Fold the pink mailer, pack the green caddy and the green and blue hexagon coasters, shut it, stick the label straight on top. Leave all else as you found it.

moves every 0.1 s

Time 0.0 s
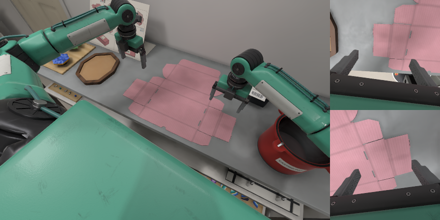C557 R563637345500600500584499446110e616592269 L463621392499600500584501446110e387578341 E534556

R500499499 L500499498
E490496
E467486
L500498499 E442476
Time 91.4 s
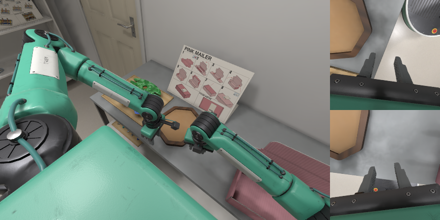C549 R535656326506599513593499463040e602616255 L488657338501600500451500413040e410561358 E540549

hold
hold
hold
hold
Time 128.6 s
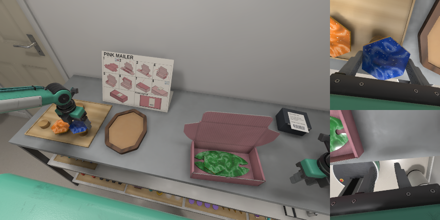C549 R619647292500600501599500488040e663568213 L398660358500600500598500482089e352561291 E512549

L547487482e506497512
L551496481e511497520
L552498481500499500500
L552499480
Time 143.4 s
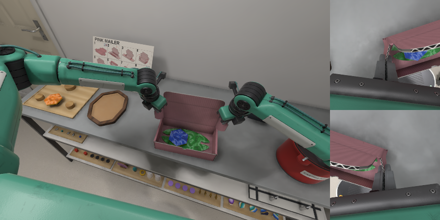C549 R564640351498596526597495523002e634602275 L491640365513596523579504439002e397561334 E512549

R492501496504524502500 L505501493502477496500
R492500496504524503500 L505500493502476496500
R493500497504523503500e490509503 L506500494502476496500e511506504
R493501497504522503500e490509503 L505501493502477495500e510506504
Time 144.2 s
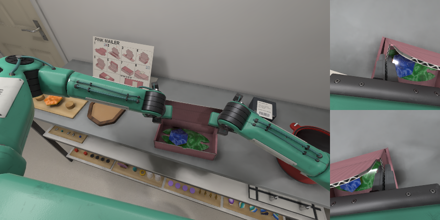C549 R558644346513587548595503469002e629612271 L494643358509587549599496489002e401570336 E512549

R498515483523500495500e507515472 L495514484522500495500
R498517485523500495500e505517472 L496516486523500495500
R499518487523499494500e502517472 L496518487523500496500
R500519488523499493500e501516473 L496519489523501497500
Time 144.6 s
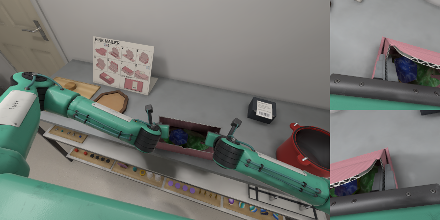C549 R557651340519561577596506472002e631621257 L493651352516561578599493486002e403586333 E512549

R500520489523498492500e499515475 L496519490523502498500
R500519490521498492500 L496518490522502498500
R500513492513498495500 L497511493514501499500
L499504497
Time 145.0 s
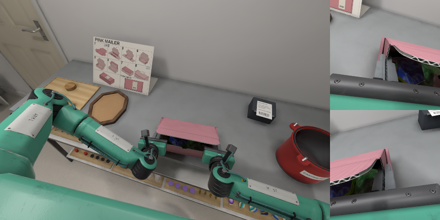C549 R557657337520540590597504476002e630625251 L492657349519539590598495481002e405595331 E512549

hold
hold
hold
hold
R500501500500500500512
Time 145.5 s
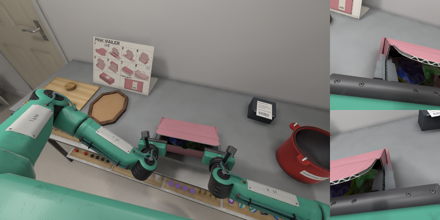C549 R557658336520539590597504476002e630625251 L492658349519539590598496481002e405595331 E512549

R499501501500500500526
R498500502
R499499502
R500499501500501500500
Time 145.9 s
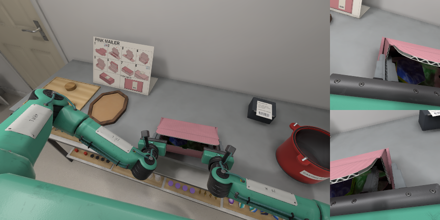C549 R556658337520539590597504476028e630625251 L492658349519540590598496481002e405595331 E512549

R499498496
R497490477500500500500
R500483460e511496484
R519486462500499498500e525483477
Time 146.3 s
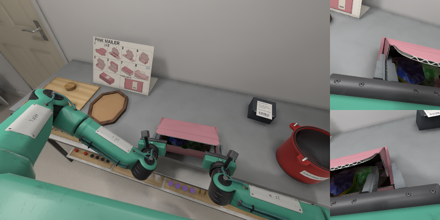C549 R556654329521540589597504476028e632625248 L492658349519540590598496481002e405595331 E512549

R539492475499497497500e537468472
R546494489493494496500e542455476
R540492500485490494500
R525489510478486493500
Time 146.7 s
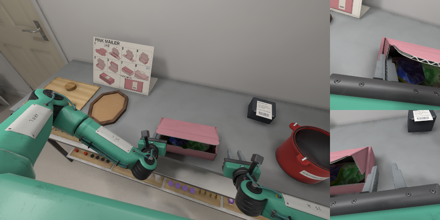C549 R573652323516548586599496485028e647608239 L491658349519540590598496481002e405595331 E512549

R510487515473483493500
R503486518470482494500
R503486517469482494500
R503485516469482493500e501465539
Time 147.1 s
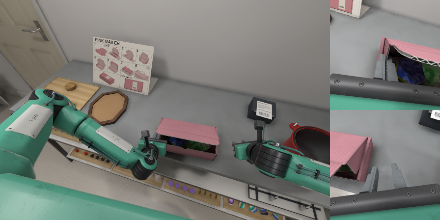C549 R577646331503579562598485514028e653591248 L492658349519540590598496481002e405595331 E512549

R502484516468481493505
R498486518468480495500
R494490519468479497511
R485496520470477500500
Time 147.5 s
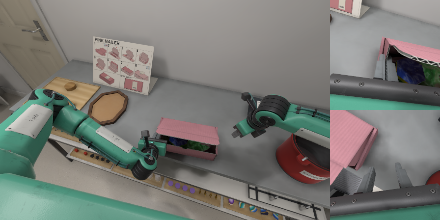C549 R577641339498598520587492548044e648580267 L492658349519540590598496481002e405595331 E512549

R474502523472475504516
R464509524475475508500
R458515525477476511516
R456518525479477512500
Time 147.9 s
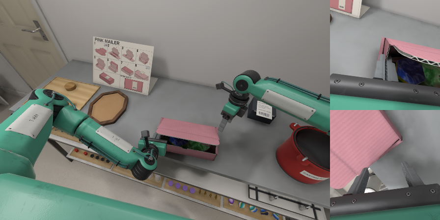C549 R563644350488597479563524573077e629583290 L492658349519540590598496481002e405595330 E512549

R457518525480478512516
R461516522482480511500
R467513519485482509500
R472512516487484508500
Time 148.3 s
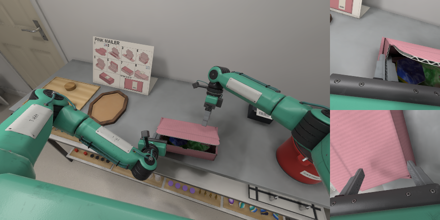C549 R546651359483584449534554577093e600589307 L492657349519540590598496481002e405595330 E512549

R475515510489487507500
R479519502491489505492 L500499499501500499512
R487520493496493503500 L500499500
R494518487 L499499501501500500518
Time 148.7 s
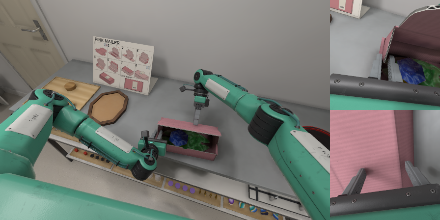C549 R537658361486574435516567573085e576592312 L492658349519540590598495481014e406595330 E512549

R501513489504500498500 L500498502
R503507493506501498500e517501497 L501499502
R503503497505501498500 L500499501
L499498498
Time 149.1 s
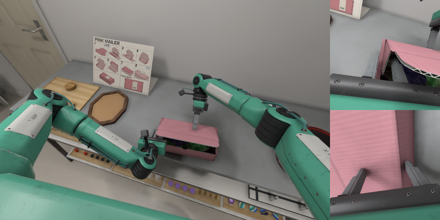C549 R536661359486578439517563576085e581593311 L491658350519539590598496481028e405594330 E512549

L494491482
L485484465
L469486472500501501500e464501482
L455492491500502503500e448486478
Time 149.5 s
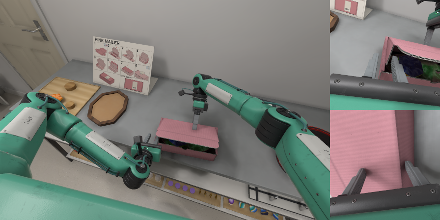C549 R536661359486578439517563576085e581593311 L484653341519539590598496481028e397595326 E512549

L451493503494502505500e445467480
L457490506486502506500e451455482
L474486502477501507500e462455486
L490482497471500507500e475463490
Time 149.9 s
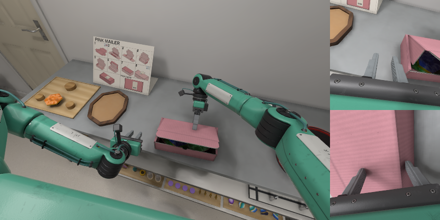C549 R537661359487578439517563576085e582593311 L467649342518557580598500478028e377579318 E512549

L499479494468500507500
L501479493468500508500
L502478492468500508504
L505478491467500508500e511465513
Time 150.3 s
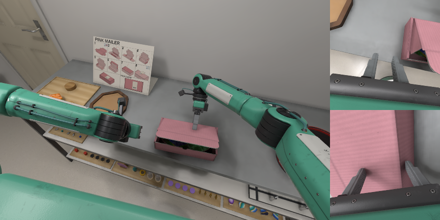C549 R537661359487578439517563576085e582593311 L467641339510589545598500478032e374564318 E512549

Re498500501 L509479489466500508514e520470518
Re499501500 L518482487465500508500e531478525
Re499502500 L529486485465500508526e543489531
Re498502500 L542491483465500508500e558500536
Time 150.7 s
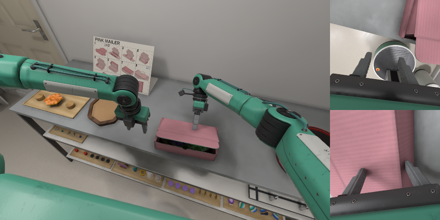C549 R537661359487578439517563576085e582593311 L474633334500600497598499478067e385554328 E512549

L551496481465500508532e567512536
L555498479466500508500e571520531
L555500480469500507515e571524524
L554505482475500505500
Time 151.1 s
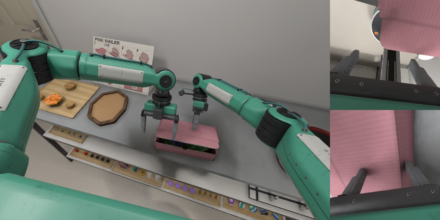C549 R536661359487578439517563576085e582593311 L495632327489586450598500478108e414560341 E512549

L546508486483500504500
L526505491492500502500
L508501496
hold
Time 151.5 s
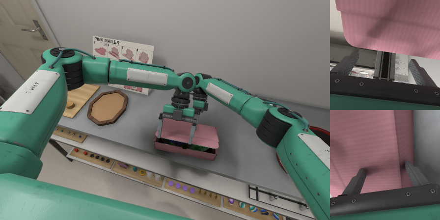C549 R536660359487578439517563576085e582593311 L508634324486576437598500478108e428567343 E512549

hold
hold
R501501498501500500500
hold
L499498498
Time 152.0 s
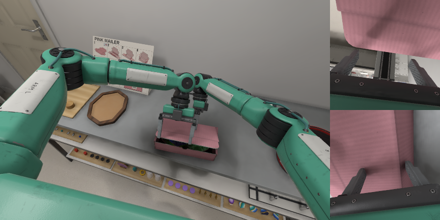C549 R536660359486578439517563576085e582593311 L508634324486576437598500478108e428567343 E512549

hold
hold
hold
L499513493
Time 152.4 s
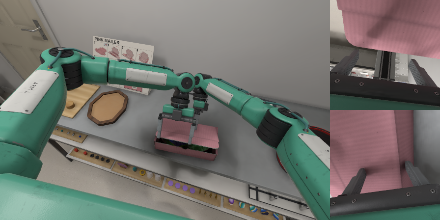C549 R536660359486578439517563576085e582593311 L507634323486577437598500478108e427567343 E512549

L497525487
L496531484e502515498
L497530486
L498532489
